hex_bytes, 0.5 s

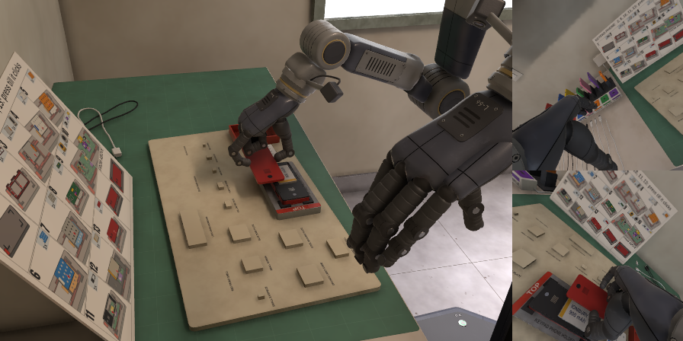R 13 497 788, 1 100 1, -96 2 -29, 27, tips 16 18 107, 16 76 108, 6 45 63, -10 43 56, -22 41 51. L 149 300 364, 0 100 0, 96 0 27, 96, tips 15 12 123, 21 -106 124, 4 -106 125, -13 -107 122, -28 -104 102. Base. Camera 1350, 0 54 84, 100 0 0

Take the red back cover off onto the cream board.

401B8F8427EC84C818DF28008008008008008008008008008008008008008008008048007FF800800800000800800800800800800800800800800800800800800800800800800
